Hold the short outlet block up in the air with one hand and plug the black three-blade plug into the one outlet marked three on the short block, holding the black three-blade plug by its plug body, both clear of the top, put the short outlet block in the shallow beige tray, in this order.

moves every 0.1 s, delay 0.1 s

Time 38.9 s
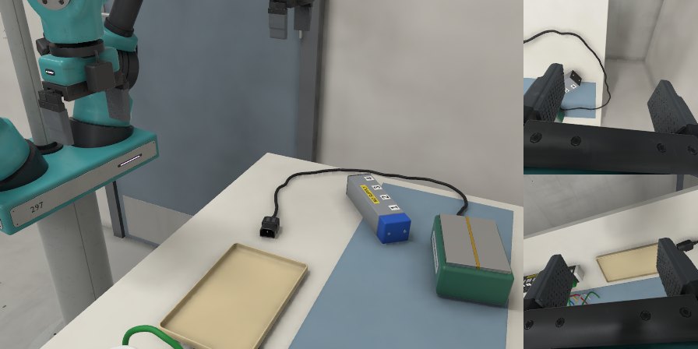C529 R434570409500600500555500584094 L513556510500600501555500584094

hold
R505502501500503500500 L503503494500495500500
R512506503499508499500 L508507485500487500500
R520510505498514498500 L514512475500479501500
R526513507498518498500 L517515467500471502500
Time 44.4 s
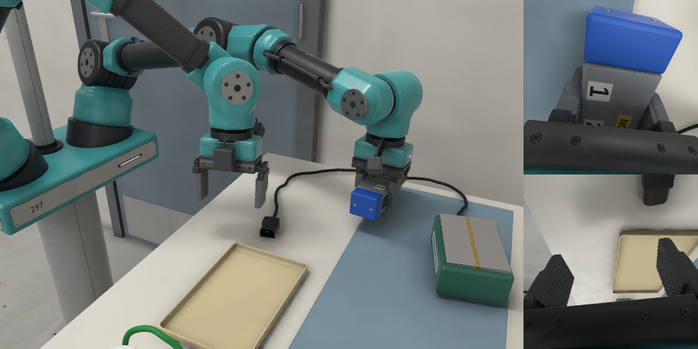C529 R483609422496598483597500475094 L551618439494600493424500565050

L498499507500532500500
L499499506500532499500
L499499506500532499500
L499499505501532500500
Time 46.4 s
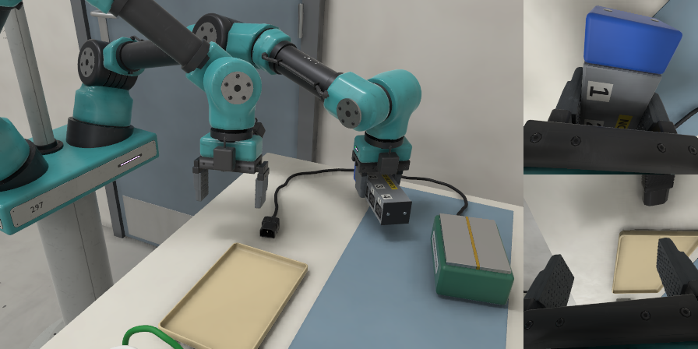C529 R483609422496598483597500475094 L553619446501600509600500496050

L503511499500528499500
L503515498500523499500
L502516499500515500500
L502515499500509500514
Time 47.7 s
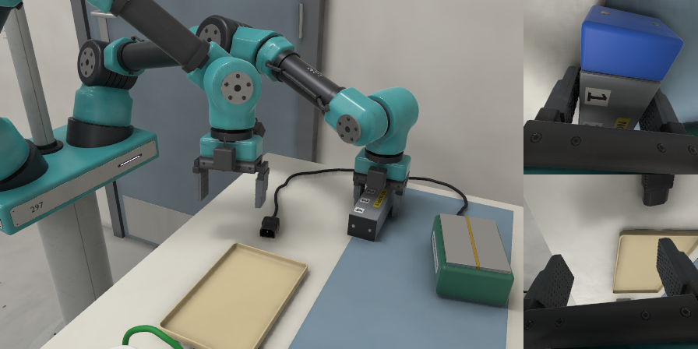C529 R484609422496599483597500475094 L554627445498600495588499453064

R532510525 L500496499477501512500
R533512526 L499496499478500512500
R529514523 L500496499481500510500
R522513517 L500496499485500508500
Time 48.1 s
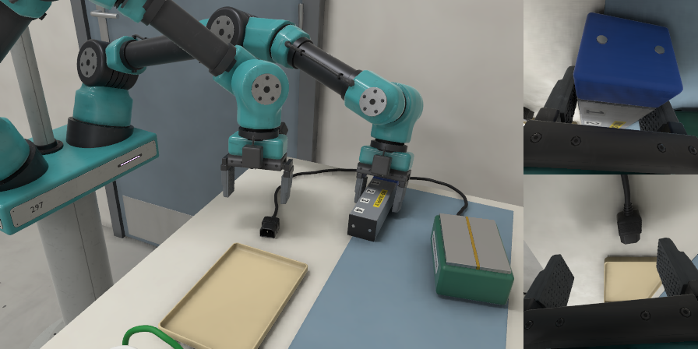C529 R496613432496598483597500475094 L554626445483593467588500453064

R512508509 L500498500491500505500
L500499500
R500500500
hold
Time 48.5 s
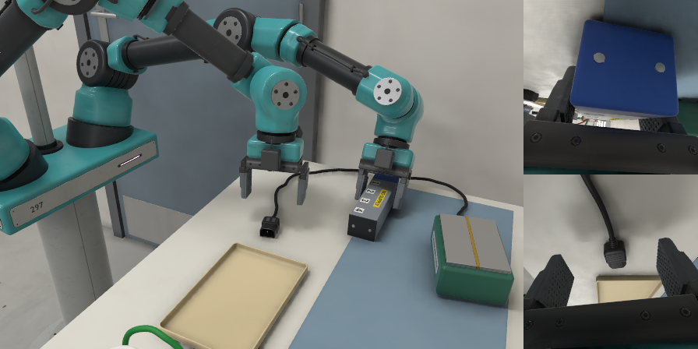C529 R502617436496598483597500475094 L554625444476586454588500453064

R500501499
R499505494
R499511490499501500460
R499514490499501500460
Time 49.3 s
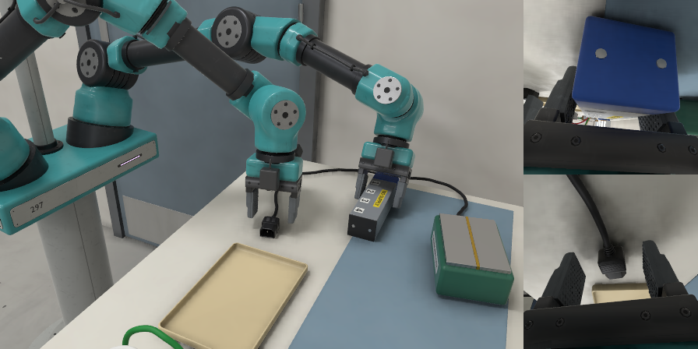C529 R502626431495598482596500474057 L553625444476586454588500453064

R500508500
R500504500 L500500499
hold
hold
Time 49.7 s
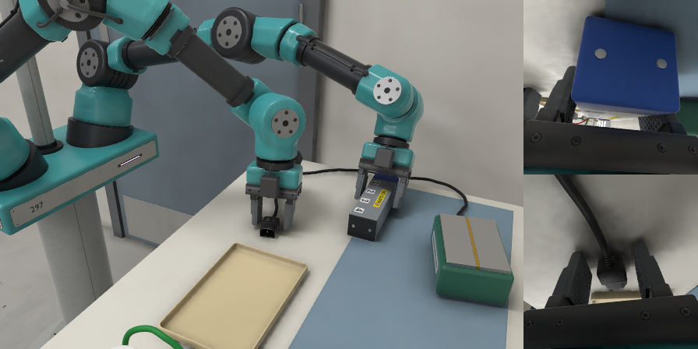C529 R502628431495598482596500474050 L553625444476586455588500453064

R500500500500500500465 L500500501500500500467
hold
hold
hold
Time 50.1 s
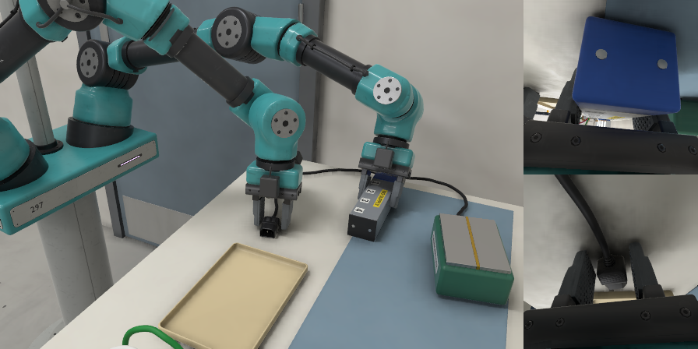C529 R502628431495598482596500474032 L553625444476586455588500453050

hold
hold
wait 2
R499485499499493500500 L497484497500501499500
R496469498498485500500 L492469493499503499500
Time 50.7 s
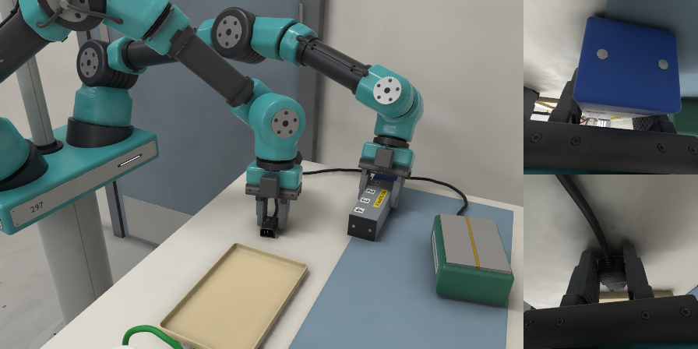C529 R502628431495598481597500475029 L553625444476586455588500453050

R491459496498478500500 L483460487499505499500
R486461493497473501500 L475464481499507499500
R477470490496470500500 L467472473498508498500
R470483487497469500500 L462484469498509498500
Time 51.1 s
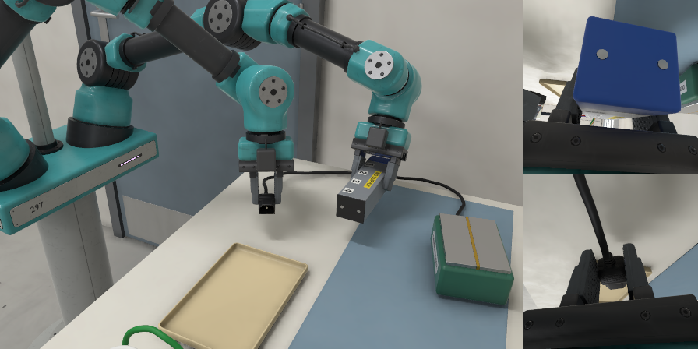C529 R497611429503597477599500511029 L545609437474586456584497446050

R466492484497470499500 L459491467499510498500
R466496485497472499500 L459494467499509498500
R470498487498477499500 L458497467498509499500
R476499490499482499500 L459498467498510499500
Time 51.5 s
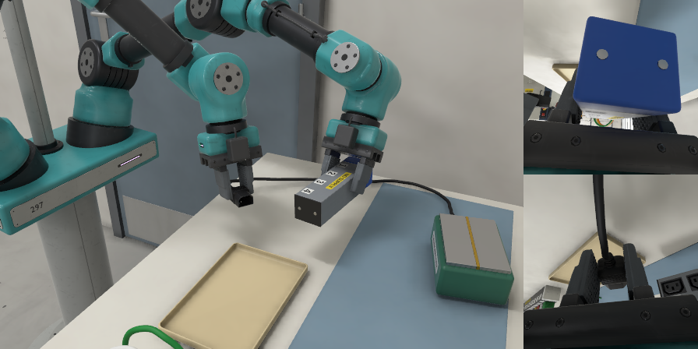C529 R482607423515596476585500552029 L526606423470586458575494434050

R487500494499490500500 L462499469498509499500
R495500498 L464499472498508499500
R500500501500499500500 L470499477498507499500
R500500500 L476498481498506499500
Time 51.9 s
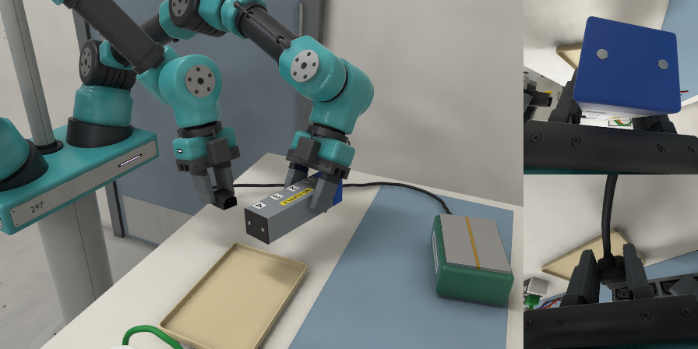C529 R477607421518596477578500563029 L510605410467585460566491425050

R500500500 L487499489
hold
hold
hold
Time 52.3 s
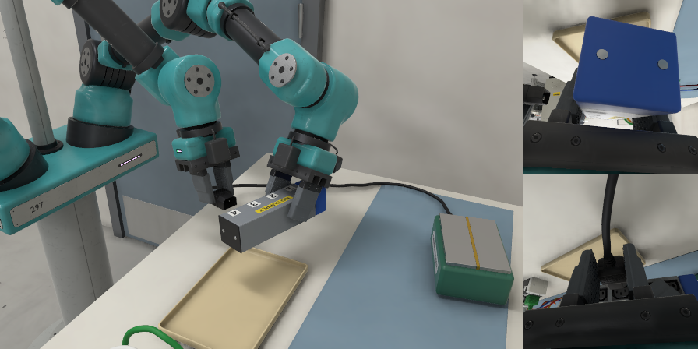C529 R478607421519596477578500563029 L505605406466585460563489423050

hold
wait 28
R507501492
R514502485
R515501483501499500500
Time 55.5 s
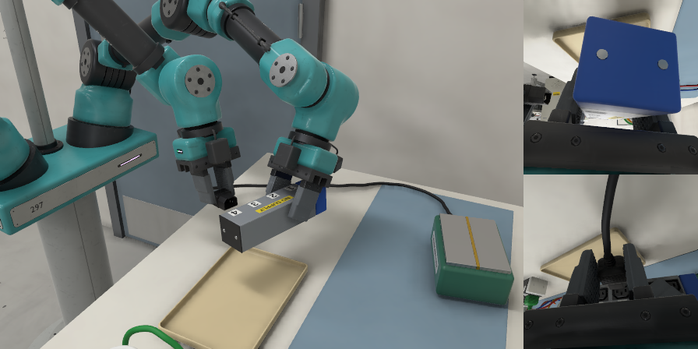C529 R480608419518596478578500563029 L505605406466585460563489423050

R514499485
R511499487
R508499490
hold
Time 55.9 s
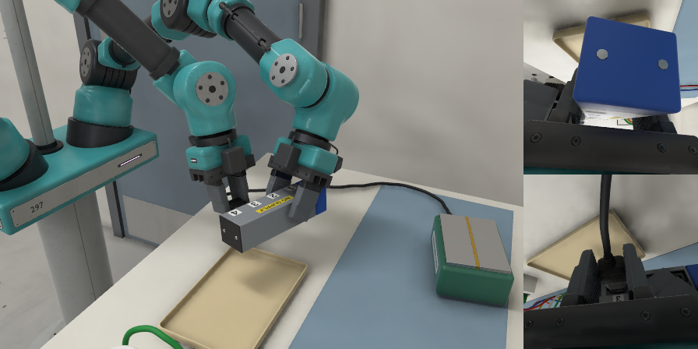C529 R485608413519596479577499564029 L505605406466585460563489423050

R501500499
hold
hold
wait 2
R501500499
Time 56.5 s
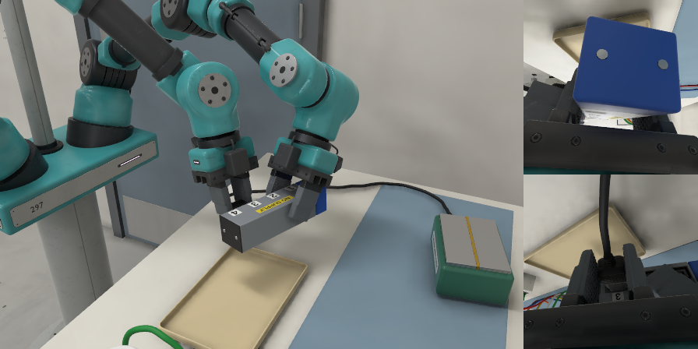C529 R486608412519596478577499563029 L505605406466585460563489423050

R502500498
R502500498
R502499498
R503499496
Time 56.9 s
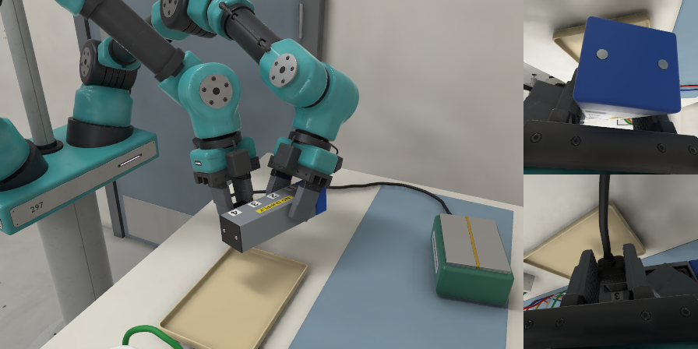C529 R486608411519596478577499564029 L505605406466585460563489423050

R504499495500500499500 L499499500500501500500
R504499495 L498500501
R505498494 L498500502501502501500
R505498494 L497500502501503501500
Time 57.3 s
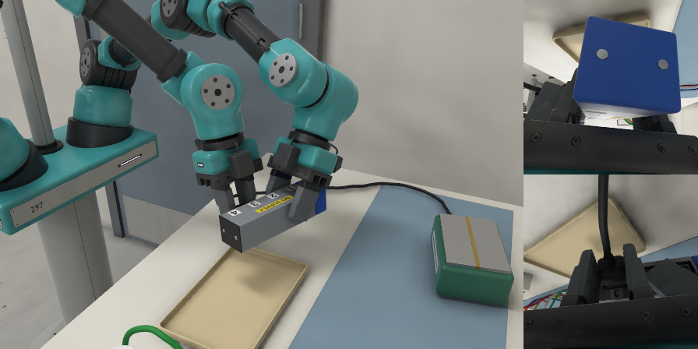C529 R488607409519596479577499563029 L505605406466585461563489423050

R504499495499500499500 L496501503501504501500
R504499495 L495501504502505501500
R505498494 L494501504502506501500
R506498493 L493501505502507501500
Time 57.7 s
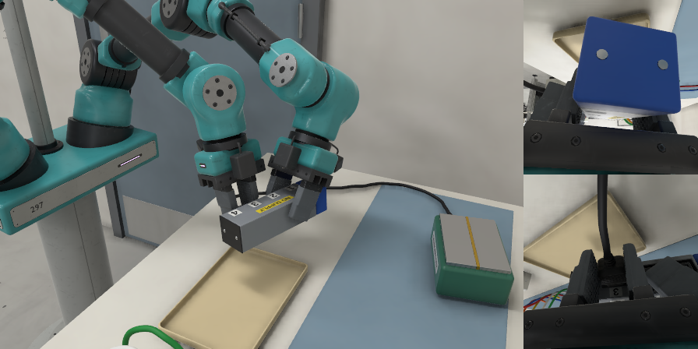C529 R488607408519596479578499563029 L505605406466586461562489423050

R507498492498500498500 L493502506502507502500
R507498492 L493502505502507502500
R507498492
L492502506
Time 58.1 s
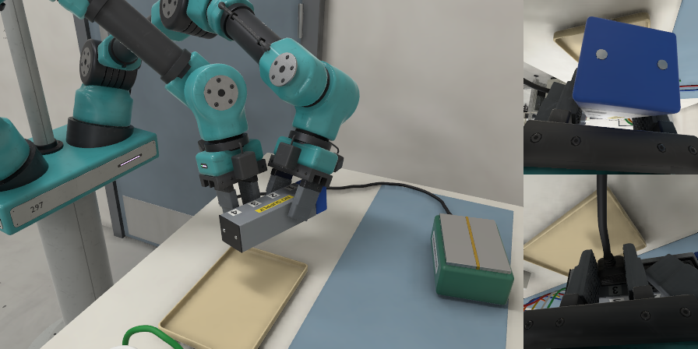C529 R489607407519596478577499563029 L505605406466586461562489422050

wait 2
R504498495499500499500 L494502504501505502500
R502499497500500500500 L497501502500502501500
R501500499 L499501501500500500500
R499500501501500500500 L501500499499498500500
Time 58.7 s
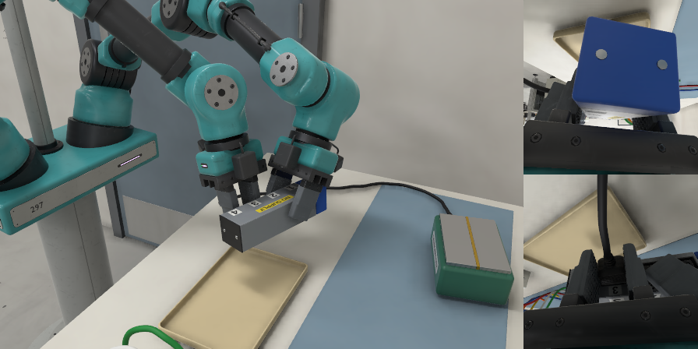C529 R489607407519596478577499564029 L505605406466585461563490423050

hold
hold
hold
hold
R500500500500501500510 L500500500500500500500
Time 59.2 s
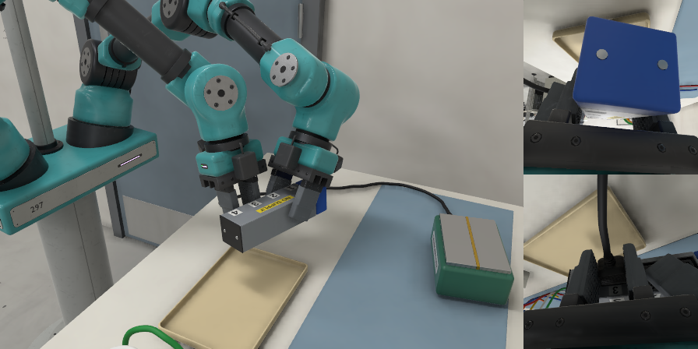C529 R489607407519596478577499564029 L505605406466585460563490423050

R500500500500501500509
hold
hold
R499498502
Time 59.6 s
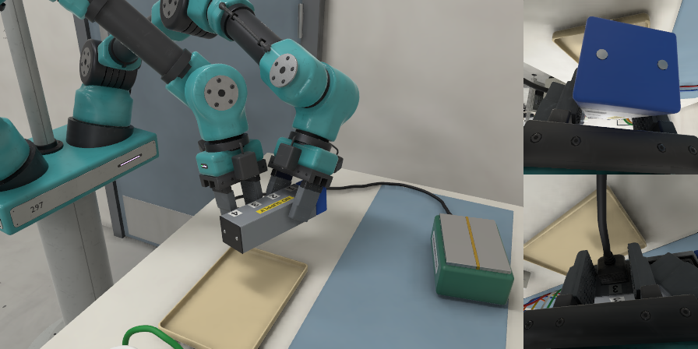C529 R489607407519596478578499563038 L505605406466585460563489423050

R492492509
R483484515501498501500 L498499499
R472481513502494503500 L493500492500496501500
R463482507503490505540 L488503483501492503500
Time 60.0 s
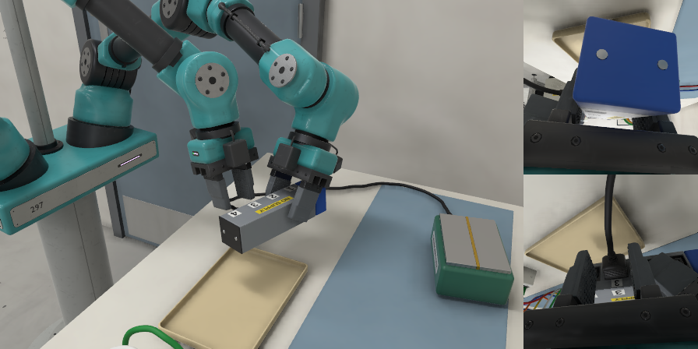C529 R482602412518596480575500566038 L504606405466585460565490424050

R460485499504487506540 L482506473502488504500
R462489494505485507540 L478508469503485504500
R462491491505484508540 L478511469503485504500
R463491492505485508535 L482515474502488503500
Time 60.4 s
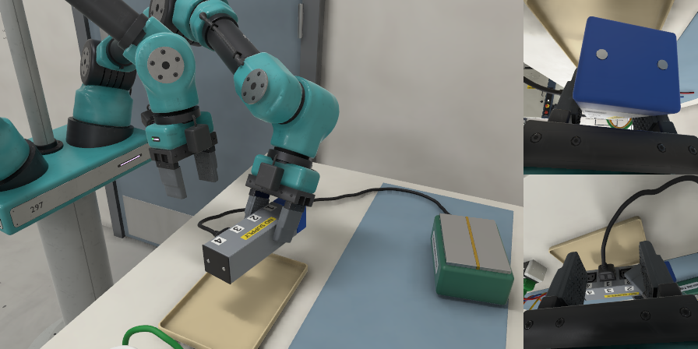C529 R465596411512599490559501581068 L495610392470585457579497439050

R462490491505485508500 L487517481501491503500
R463490491505485507500 L491516487500494502500
R468492492504487506500 L496510494500497501500
R473494493503490506500
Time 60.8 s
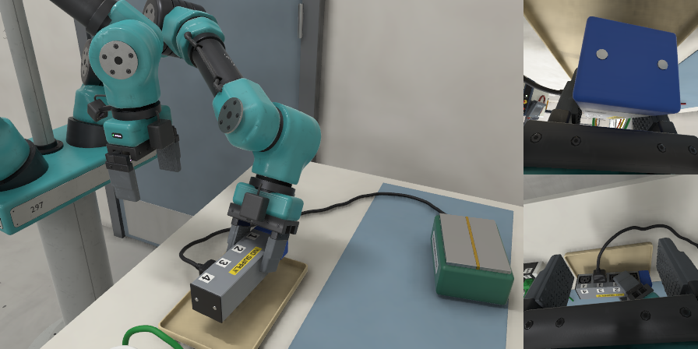C529 R450592407504600498540500592094 L491616386472585456584500446050

R484496497502494504500
hold
hold
hold
L499509499
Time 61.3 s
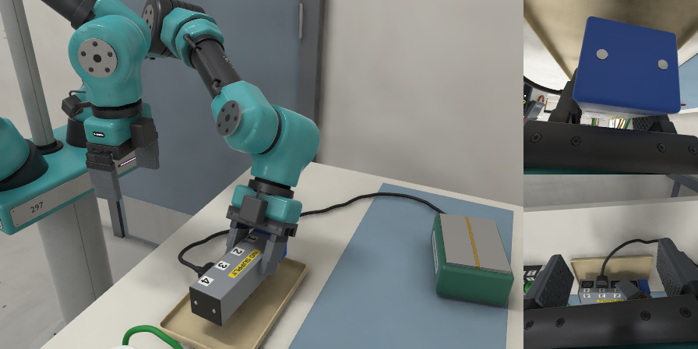C529 R446591406500600500535500594094 L491616386472585456584500446050

L498519498
L499520498
L500512499
L500505500
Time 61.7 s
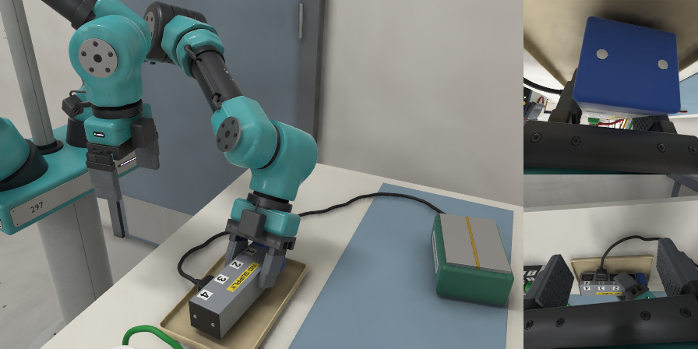C529 R446591406500600500535500594094 L491623386472585456584500446050

hold
hold
L500500500
L500501500
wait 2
L500502500499500500520
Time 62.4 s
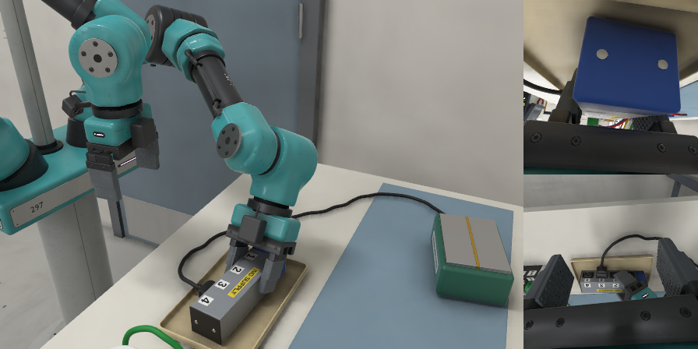C529 R446591406500600500535500594094 L491624386472586456584500446050

hold
hold
hold
hold
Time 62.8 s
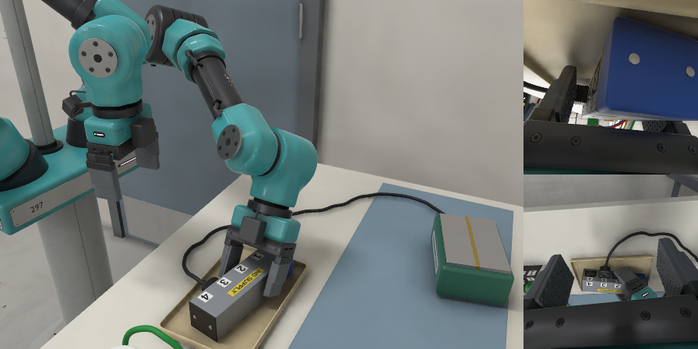C529 R446591406500600500535500594094 L491625386472585456584500446070

hold
L500492500
L500480500
L502467503500500500524
L505460508
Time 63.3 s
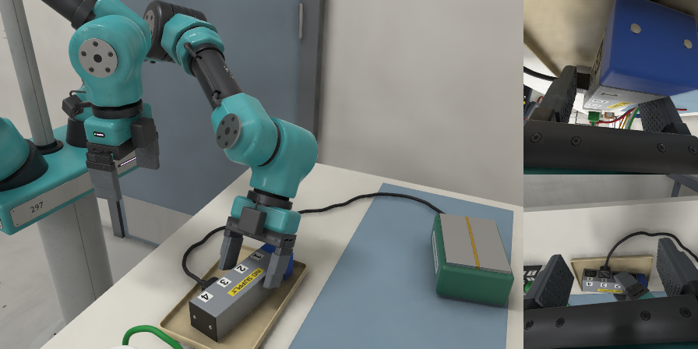C529 R446591406500600500535500594094 L491617386472585456584500446070

L508458513
L510462516
L510467516
L509471515
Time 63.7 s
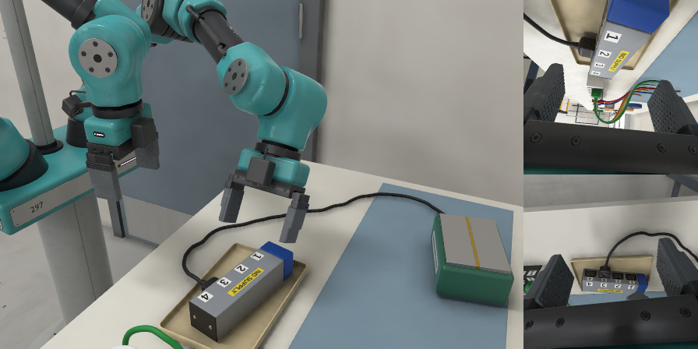C529 R446591406500600500535500594094 L495600393472585455584500446094

L506480511
L503491505
hold
hold
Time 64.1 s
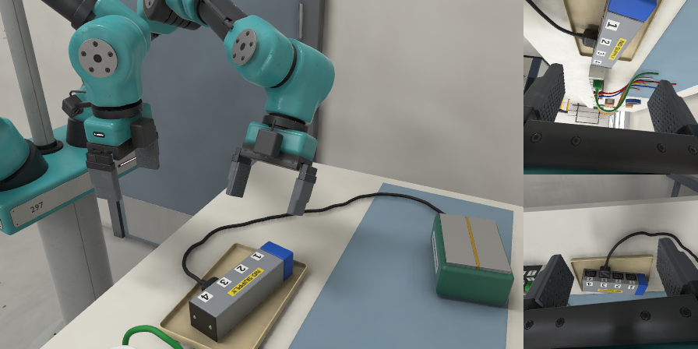C529 R446591406500600500535500594094 L497595395472585456584500446094

hold
hold
hold
hold
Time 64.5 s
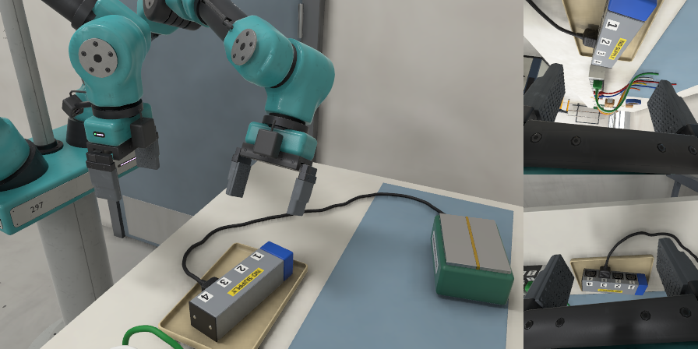C529 R446591406500600500535500594094 L497595395472585456584500446094

hold
hold
hold
hold
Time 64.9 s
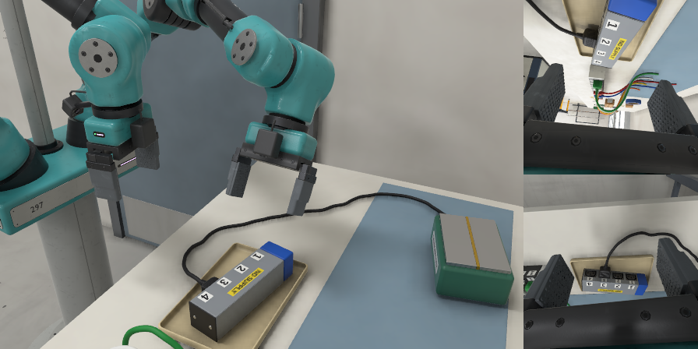C529 R446591406500600500535500594094 L497595395472585456584500446094

done
